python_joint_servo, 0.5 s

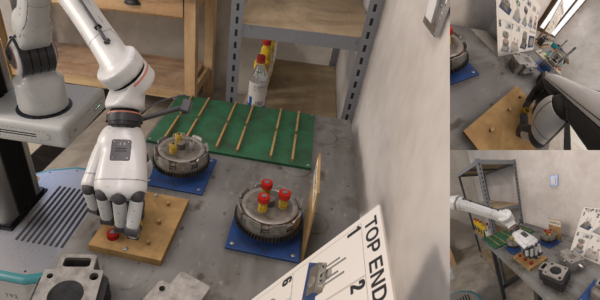R joints 40 30 85 -51 45 51, 571 -522 821, 1 -5 -100, 22 -98 5, 3, tips 25 47 154, 26 81 157, 9 62 97, -14 57 86, -30 57 78. Torso joints 335. Camera 804 -1033 1374, -12 82 -56, 98 17 5
arm.servo_j([0.697, 0.518, 1.488, -0.882, 0.782, 0.892])
arm.gripper.move(0.003)
arm.move_thumb(0.025, 0.047, 0.154)
arm.move_index(0.026, 0.081, 0.157)
arm.move_middle(0.009, 0.062, 0.097)
arm.move_ring(-0.014, 0.057, 0.086)
arm.move_little(-0.030, 0.057, 0.078)
torso.move(0.335)

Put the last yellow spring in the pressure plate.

arm.servo_j([0.678, 0.471, 1.465, -0.862, 0.859, 0.826])
arm.gripper.move(0.000)
arm.move_thumb(0.025, 0.052, 0.153)
arm.move_index(0.027, 0.077, 0.155)
arm.move_middle(0.009, 0.062, 0.091)
arm.move_ring(-0.014, 0.059, 0.081)
arm.move_little(-0.030, 0.059, 0.073)
